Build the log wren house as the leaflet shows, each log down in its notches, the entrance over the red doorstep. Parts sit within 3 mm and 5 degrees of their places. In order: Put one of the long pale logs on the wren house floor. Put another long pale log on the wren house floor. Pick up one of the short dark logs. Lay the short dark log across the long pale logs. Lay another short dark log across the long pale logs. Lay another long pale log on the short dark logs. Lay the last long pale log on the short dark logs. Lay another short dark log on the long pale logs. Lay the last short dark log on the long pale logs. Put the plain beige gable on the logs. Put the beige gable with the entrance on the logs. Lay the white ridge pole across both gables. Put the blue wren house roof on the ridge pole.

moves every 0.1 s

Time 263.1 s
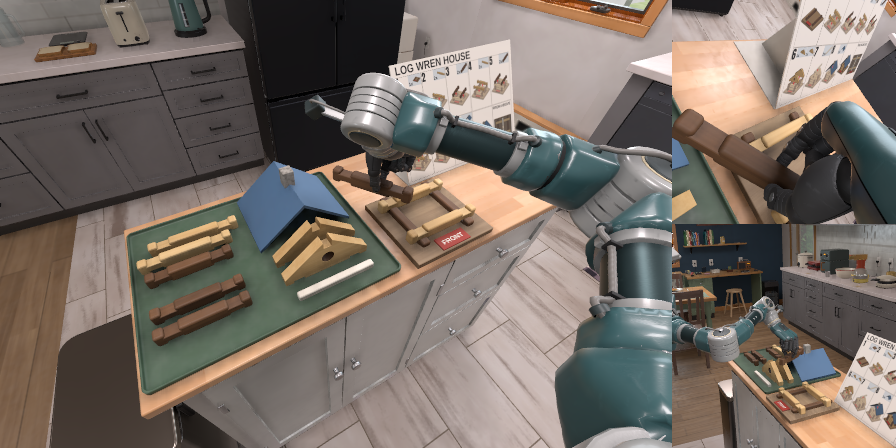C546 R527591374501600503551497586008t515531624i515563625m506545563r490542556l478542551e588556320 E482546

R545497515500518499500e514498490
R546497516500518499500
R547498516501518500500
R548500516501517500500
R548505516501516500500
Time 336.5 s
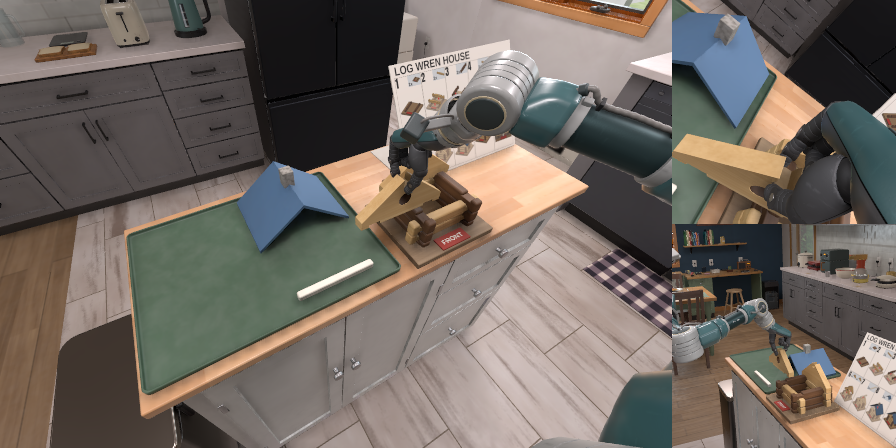C546 R536584366499600499451501587008t515531624i515562625m507545562r490542556l478541551e612547296 E482546

R547493516
R546495516500500500500
R544498515
R536502512
R528507509
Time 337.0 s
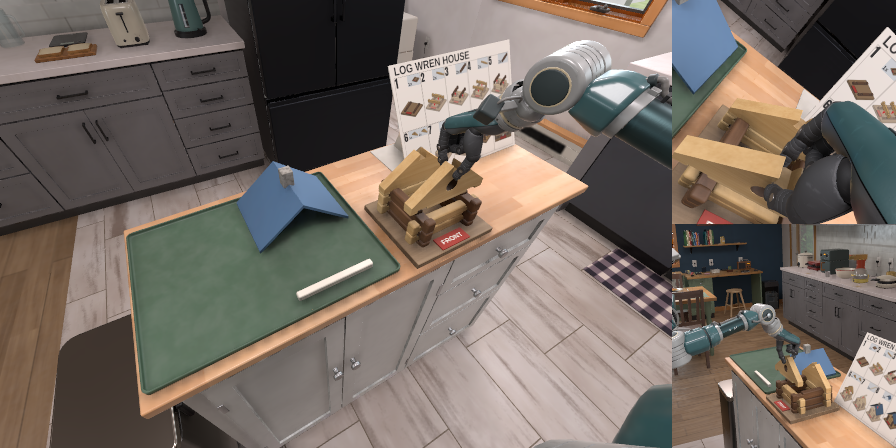C546 R558584374499600498451501587008t515531624i515562626m507545562r490542556l478541551e616550288 E482546

R516509505
R507508501
R501505499
hold
hold
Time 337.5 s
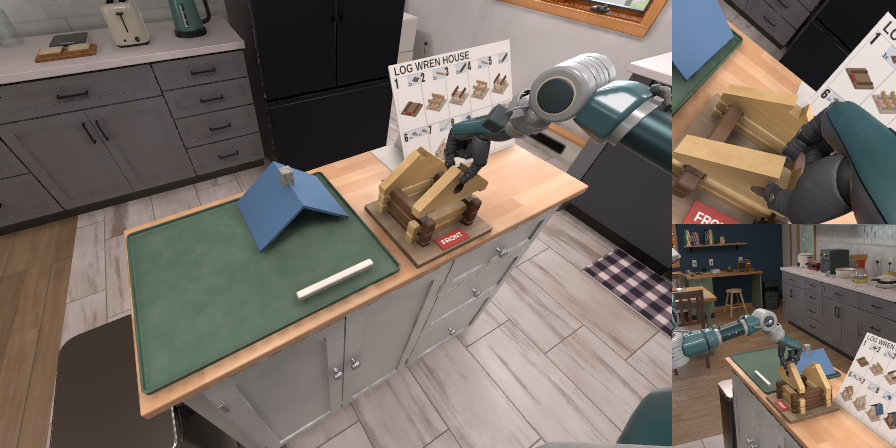C546 R562587376499600498451501587008t515531624i515562626m507545562r490542556l478541551e617550287 E482546

hold
R499500498
R499503498501500500500
R499506498502501501500
R499508498503501501500
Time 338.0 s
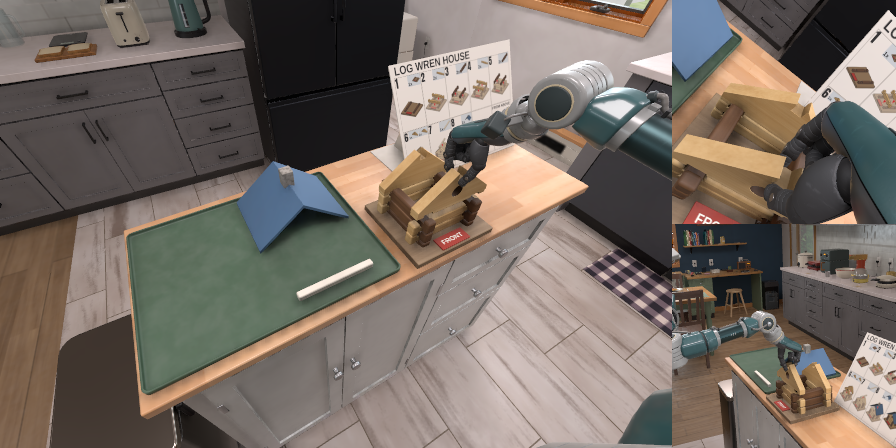C546 R562589376498600500452499588008t515531624i515562626m507545562r490542556l478541551e618551286 E482546

R499509498
R499509498
R499507499
R499505499
R500503498
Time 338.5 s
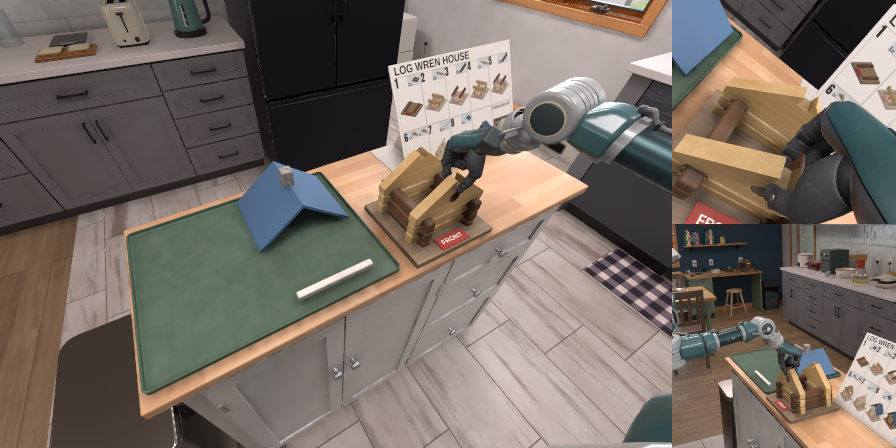C546 R561594376498600501452498588008t515531624i515562626m507545562r490542556l478541551e618551285 E482546

R499503498
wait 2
Rt502510498i502489497
R499501498t501503499i501496499
R499500498t500499500i500501500
R499499498t500499500
R499494499t500498500i500502500
R497488498t500498500i500502500
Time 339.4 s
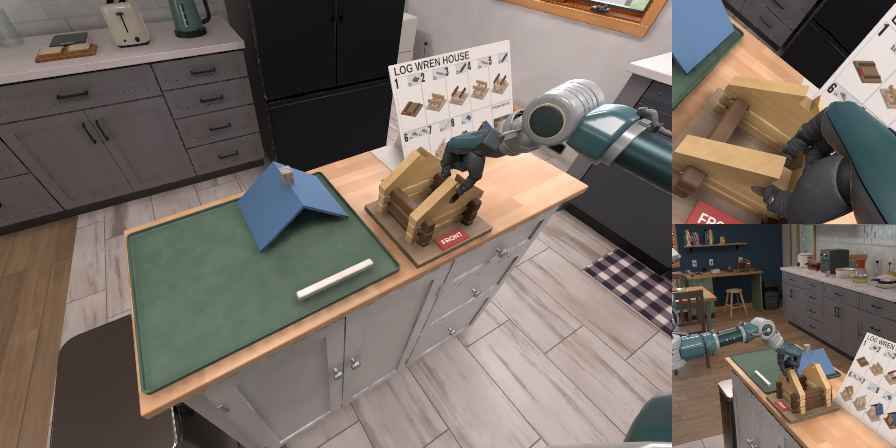C546 R562593375498600501452498588011t515528624i515564626m507545562r490542556l478541551e618551285 E482546

R489482492t500494500i500506500m500500502r500499501l500499501
R477482485t500498500i499503500m500499505r500498503l501498502
R465494479t500498500i499503500m499499506r500498506l500498505
R456508474m499500506
R453517473
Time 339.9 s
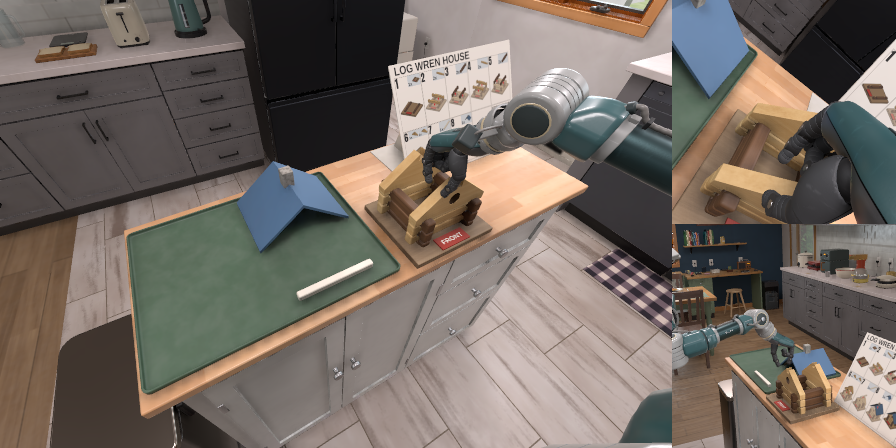C546 R548590368498600502452498588017t515525624i515569626m506544568r490540561l478539555e617551287 E482546

R454521473m500501503r500500502l500501503
R455522473499500499500m500500502r500500502l500501503
R454522473m500500502r500500502
R454523473m500500502r500500502
R455523473m500500502r500500502
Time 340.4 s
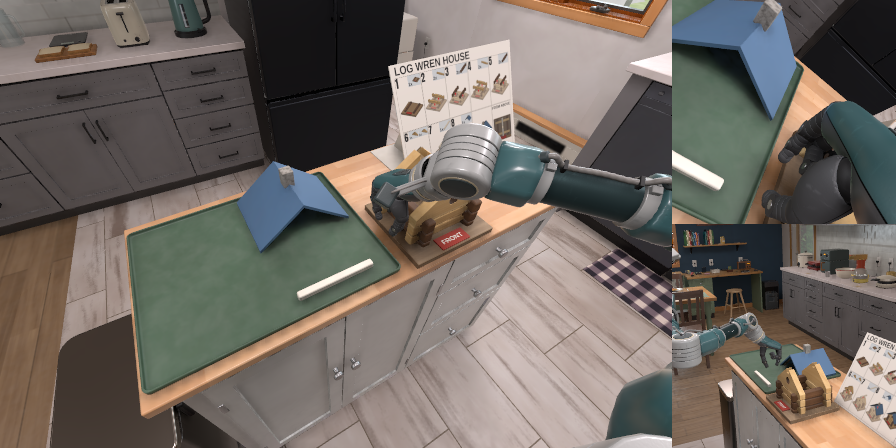C546 R524602354500600501452499588017t515525624i514570626m506544571r490540564l478540558e611552297 E482546

R456523474r500500502l501499501
R459523475499499500500m500500502
R466522479
R474520484m500499501e479489523
R484515490e485485515
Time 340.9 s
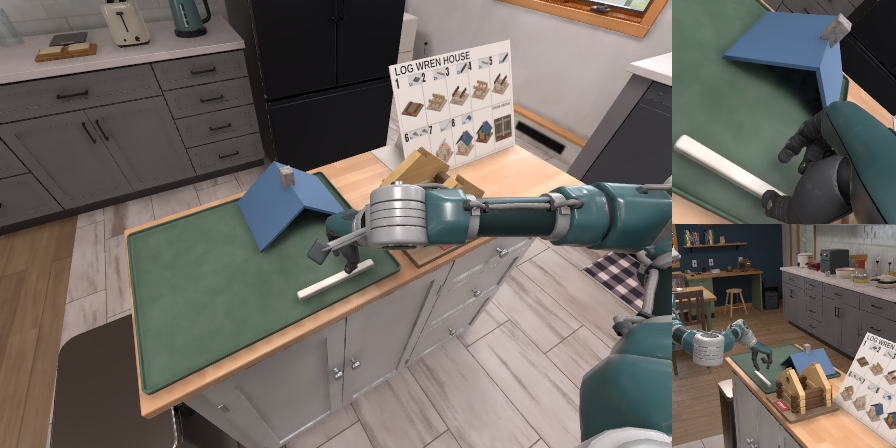C546 R504614342500600500451500587017t515525624i514570626m506544574r490540566l479539560e599554312 E482546

R492509495
R498506497
hold
hold
hold
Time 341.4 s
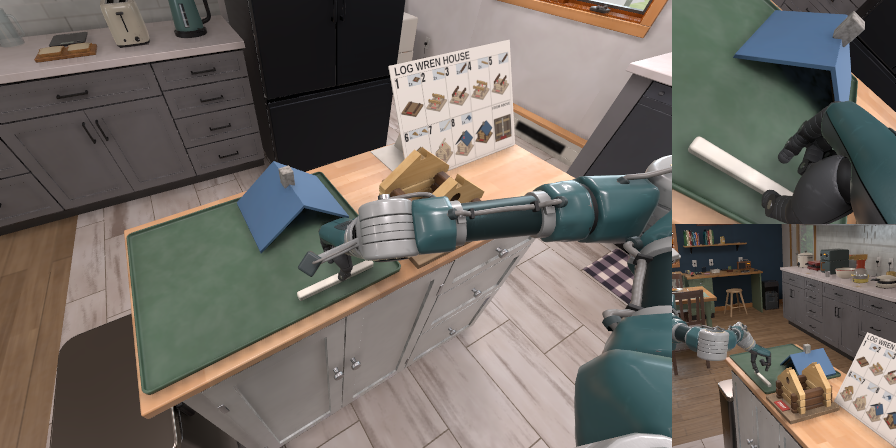C546 R503617341500600500451500587016t515525624i515570626m506543574r490540566l479539560e597553314 E482546

R499503498
R499508498
R499513499
R499515499
R499512499
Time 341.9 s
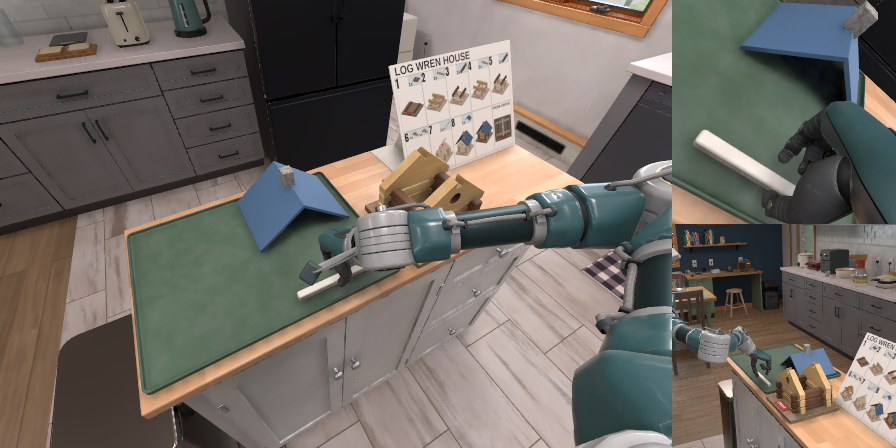C546 R503622341500600500451500587016t515525624i515570626m506543574r490540566l479539560e596555315 E482546

R500508499t500502500i500496499
R500505499i501495499
R499505499t501507499i502491498m500500498r500500498l500500498
R499503499t500503500i500496500m500500501r499500500l501500500
R499501499t500503500l500500501
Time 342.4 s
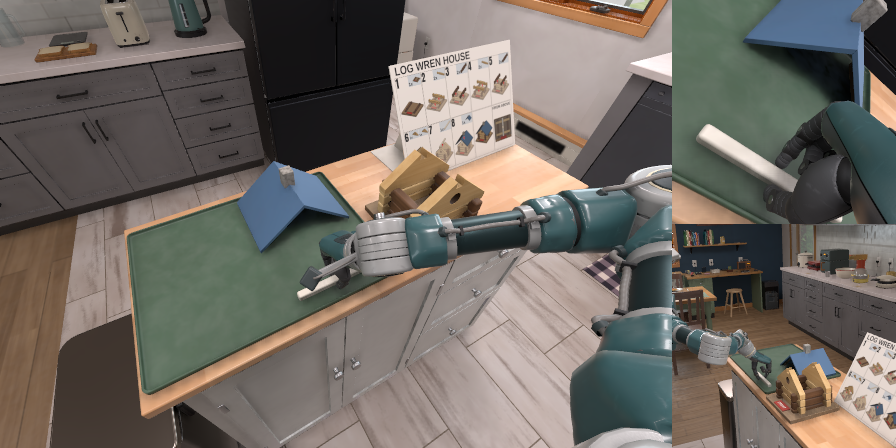C546 R503625341500600500451500587008t515530624i516562625m507543573r490540565l479539559e596557315 E482546

Rt500502501i500499501r500500501l500500501
Rt500503500i500497500
Rt500504500i501496500
Rt500505500i500496500
Rt500501500i500499500
Rt500506498i500495498m500500499r500500499l500500499
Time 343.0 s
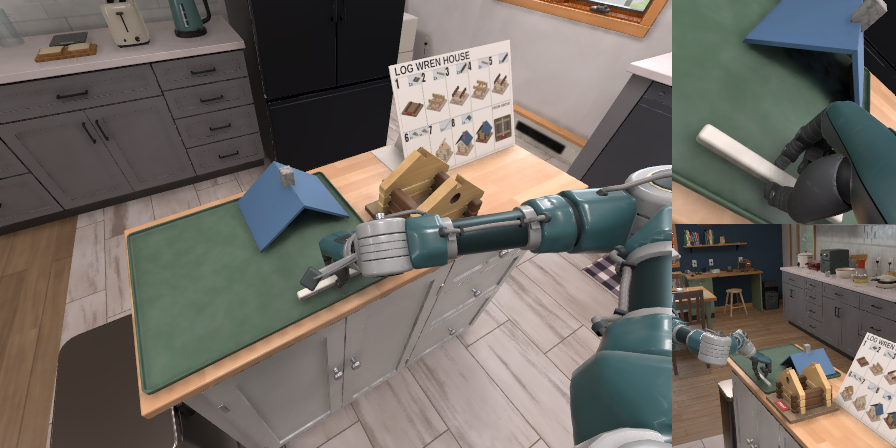C546 R503625341500600500451500587005t515532625i516561626m507543575r490540566l479539560e596557315 E482546

Rt501511496i502489496m500500497r500500497l501500497
Rt501514495i502487495
Rm500500497r500500497
Ri502487495m500500497r500500497l501500498
R500497498i502487496m500500497l500500498
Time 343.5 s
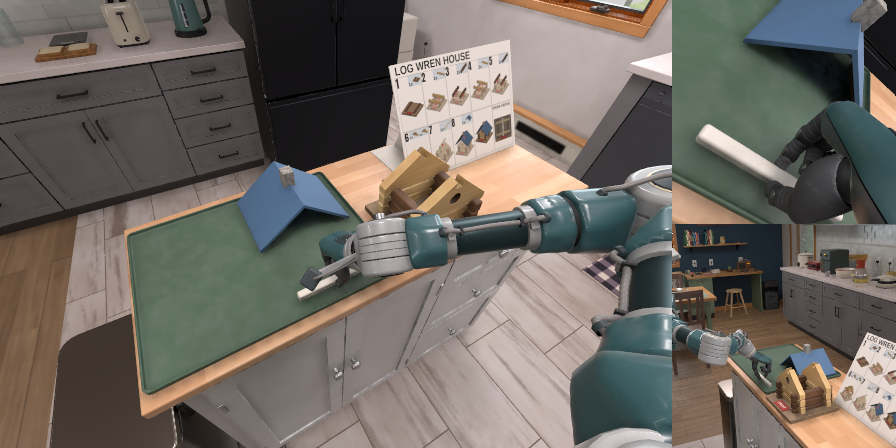C546 R503625341500600500451500587003t515533624i516559625m507543570r490540562l479539556e596557315 E482546

R500491498m500500497r500500497l500500498
R502481501500502500500m500500497r500500497l500500498
R507472506500505500500
R514467512500509500500m500500497r500501497l500501498
R522467517500514499500
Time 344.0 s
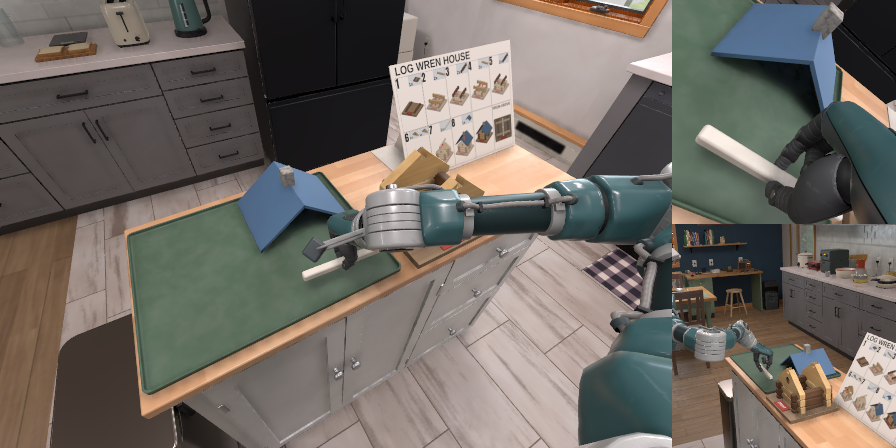C546 R507612345499600500460500592003t515534624i516559625m507544566r491540558l479540553e599553312 E482546

R525472520500518499500m500500497l500501498
R523477520500519500500e506489493
R521481519500519500500m500501498r499501499l500501499
R520484517501519499500
R519485516501519499500
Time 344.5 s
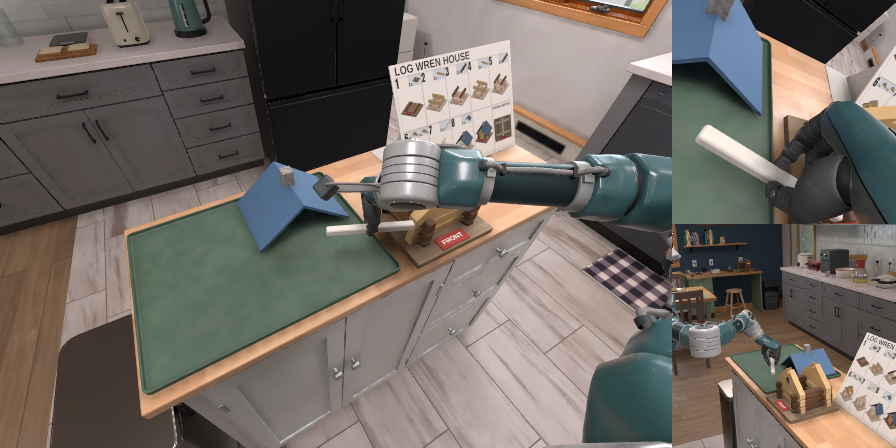C546 R520602356500600501494499600003t515534624i516559625m507545563r490541556l478541551e602548309 E482546

R519486516500519500500t502513496m500501499r500502499
R518486516500519500500
R518486516501519499500
R518487515500519499500
R518487514500519500500
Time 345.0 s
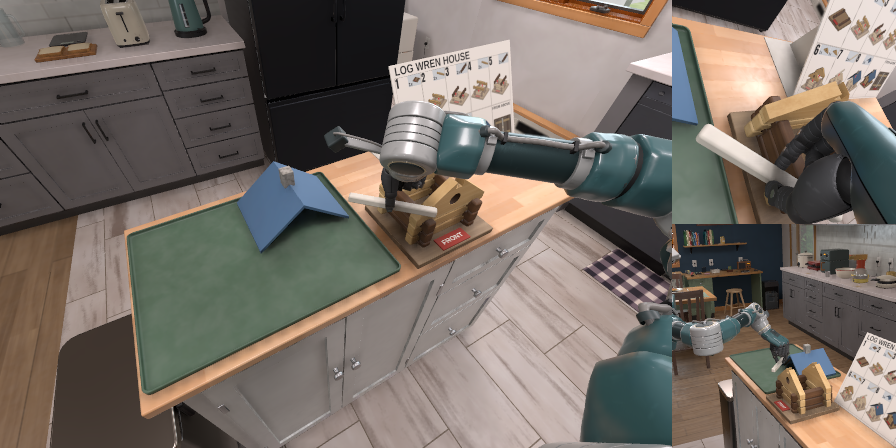C546 R530595365500600500530500595004t515534624i516559625m507546563r490543556l478541551e600546310 E482546

R518487515501519500500e496493503
R518487515501519500500
R518486515500519500500
R518486516500519499500
R519486517500519499500
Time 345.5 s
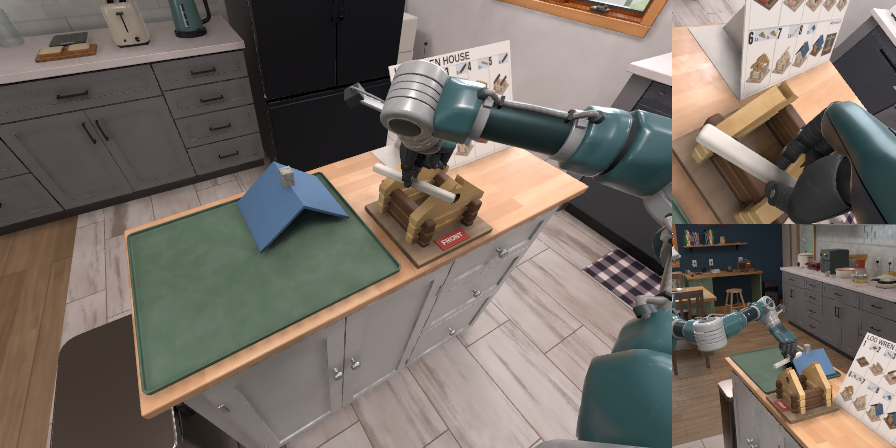C546 R540588374500600501561499579004t515534624i516559625m507546563r490543556l478541551e597543313 E482546

R520486517500519500500
R522485517501519500500
R523486518501518499500
R522489518500517499500
R519494517500514500500e494495504
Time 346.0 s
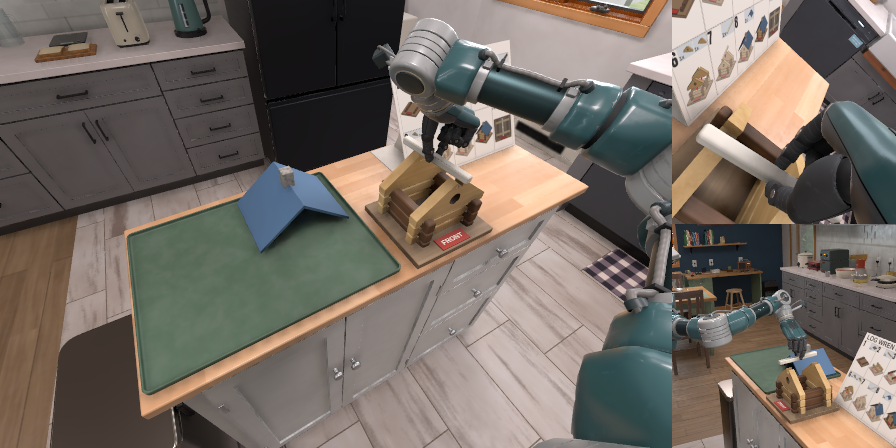C546 R552581385500600501584499554004t515534624i516559625m507546563r490543556l478541551e594542316 E482546

R515500512501510500500
R508505506501505500500
R503506502500502499500
hold
hold
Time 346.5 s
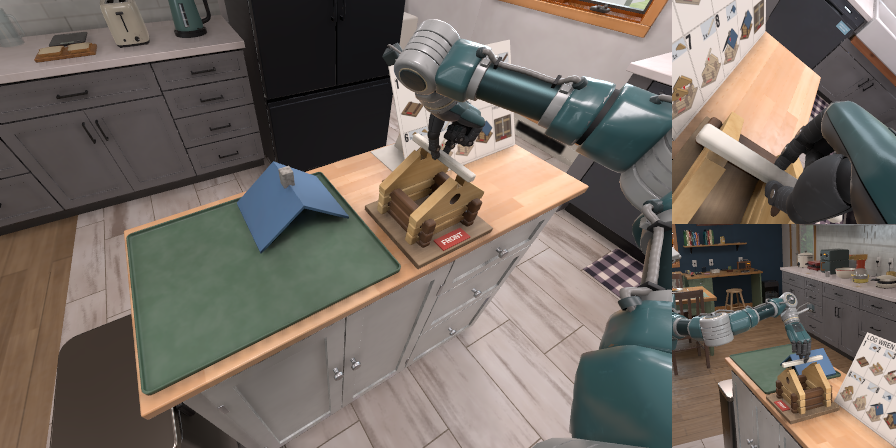C546 R556583388501600501588499548004t515534624i516559625m507546563r490543556l478541551e592541316 E482546

hold
hold
R499501498
R499504499501500499500
R498507499501500497500
R498509499501500496500
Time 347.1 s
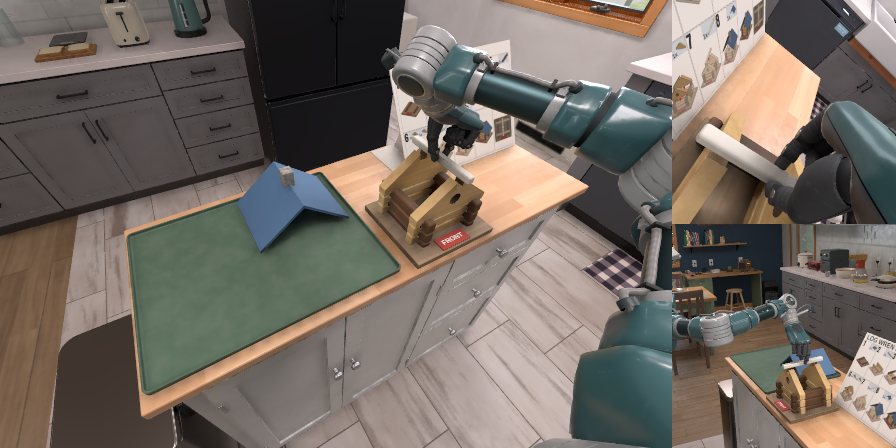C546 R556585388503600502588497548004t515534624i516559625m507546563r490543556l478541551e592542317 E482546

R498509499501500497500
R499509499
R499507498
R500506498
hold
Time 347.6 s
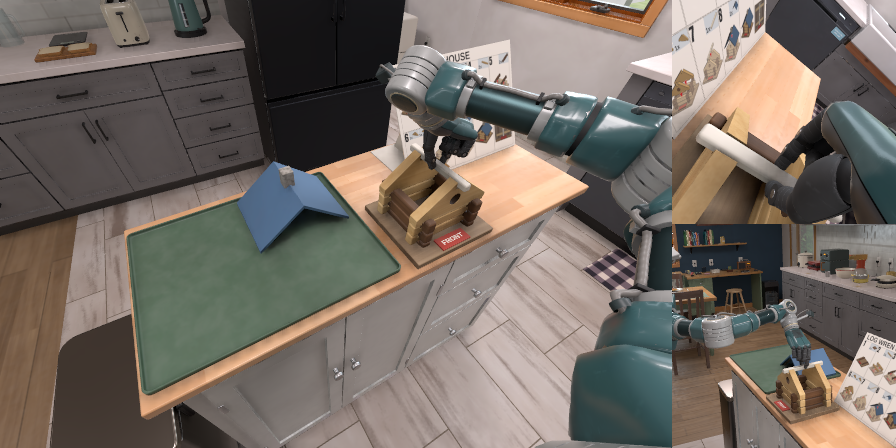C546 R555590388505600503587494548004t515534624i516559625m507546563r490543556l478541551e591543317 E482546

R499502499
hold
R499500498
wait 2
Rt501506499i501493498
R499501499t500499500i500499500
Ri500501500
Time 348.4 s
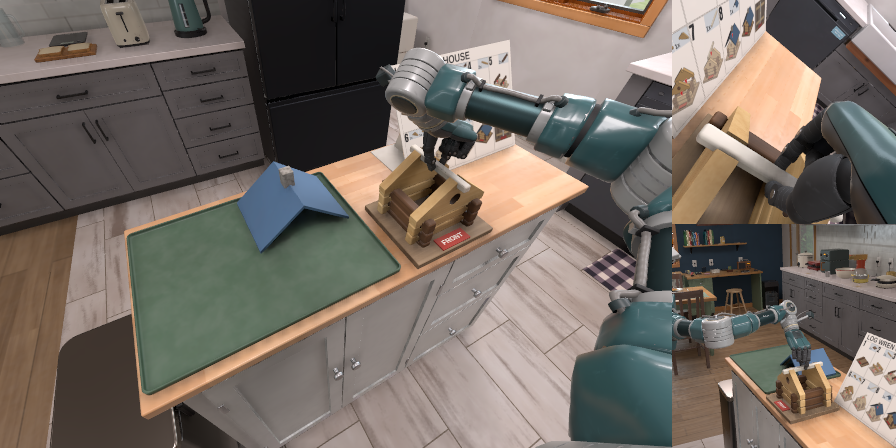C546 R555590388505600503587494548004t515533624i516560625m507546563r490543556l478541551e591544318 E482546

R499499498t500498500i500502500
R499493498t500498500i500502500
R498486498500499500500t500497500i499503500
R490479499500496500500t500494500i499507500m500498503r500499504l500499502
R479475500500492500500t500498500i500503500m500499504l501498505
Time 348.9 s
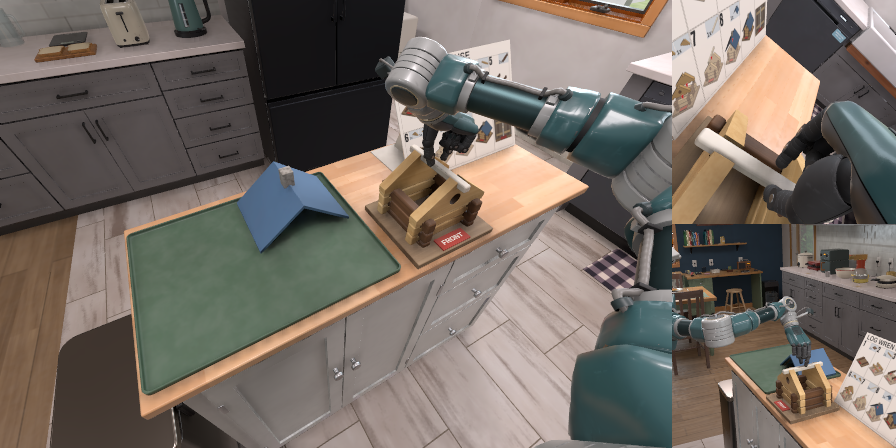C546 R554586388505600503586494550011t515529624i515564626m507545563r490543556l478541551e591542318 E482546

R468480500500487500500t500494500i500507500m499499508r500498507e489489506
R463489500500483500500t500493500i500507500m499500504l500499503
R463495500499482500500r500500503l500500502
R465498500499481500500m500500502r500500502l500500502
R467500500500481500500r500500502
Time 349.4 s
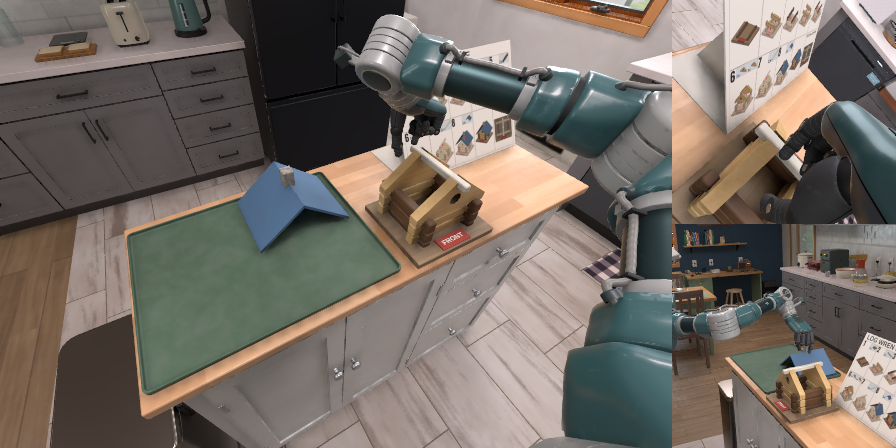C546 R536580389505600503567495574023t515521624i515573626m506544569r490541563l478539557e585539321 E482546

R469501500500481501500l500500502
R469501500499481501500m500500502r500500502
R470501500499481501500m500500502r500499501e494498503
R471502500500481501500m500500502r500499501l501500501
R472502499500482500500m500500502
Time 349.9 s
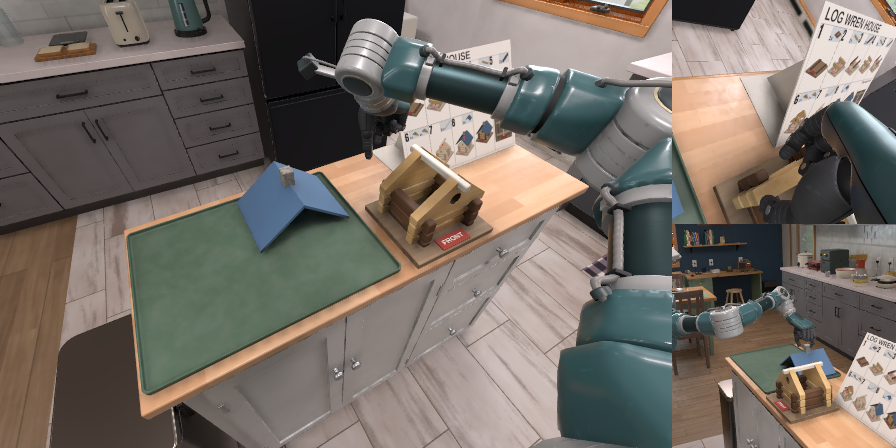C546 R520581390502600503538497593023t515520624i515574626m506544573r490540566l478539559e582538323 E482546

R472502499500482500500
R471501500500481501500
R471501500499481501500
R471502500499481501500
R470502500500481501500
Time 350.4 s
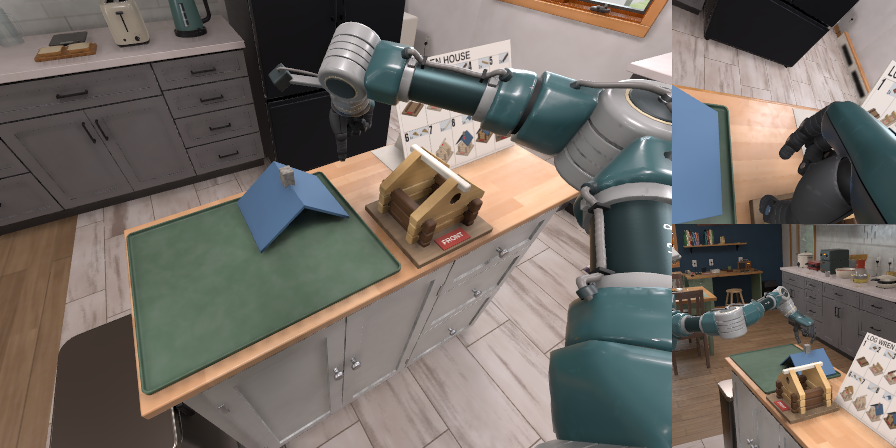C546 R505582390501600501504498600023t515520624i515574626m506543574r490540566l479539559e577540326 E482546

R470502500500481501500e490501505
R469502500500482500500e487501506
R467502500500482500500e484502507
R465503500499482501500e481504508
R464504500499482501500e480506508
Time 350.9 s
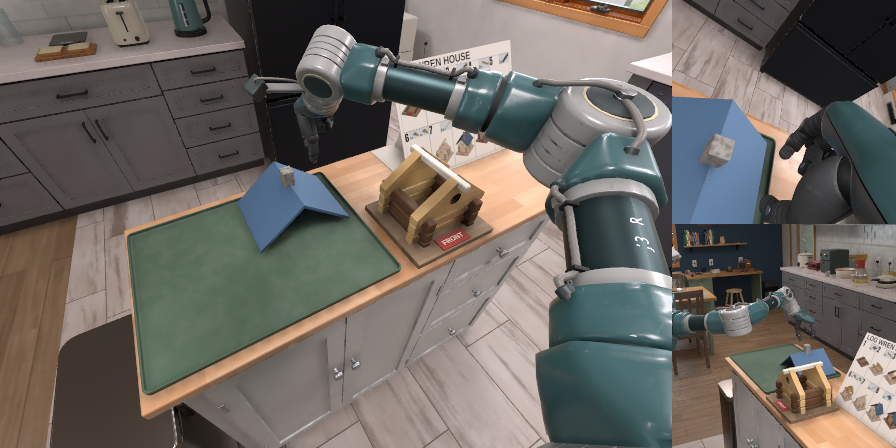C546 R487584391501600500469500595023t515520624i515574626m506543574r490540566l479539559e569541329 E482546

R467506500500485501500e481506507
R472509500500488501500
R481509499500493500500
R490508499500497500500
hold
